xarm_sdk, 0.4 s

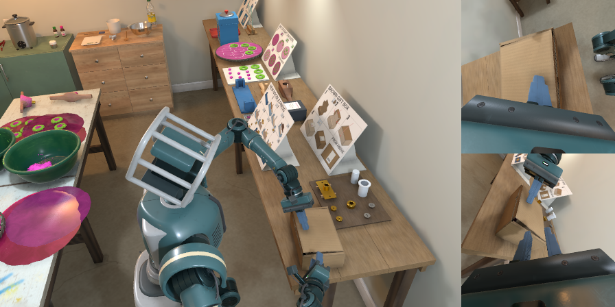R 448 -111 136, 42 88 -22, 46 0 89, 26. L 469 58 107, 21 -54 -82, -83 35 -44, 0. Base. Camera 103 -817 1156, 9 79 -60, 99 -16 -6
right.set_servo_cartesian([448.4, -111.0, 136.2, 104.0, -23.6, 148.5])
right.set_gripper_position(204)
left.set_servo_cartesian([468.7, 57.8, 106.8, -151.8, -22.1, -124.0])
left.set_gripper_position(0)
base.move(0.0, 0.0, 0.0)

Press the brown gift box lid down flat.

left.set_servo_cartesian([467.1, 57.4, 91.9, -151.9, -22.1, -123.9])
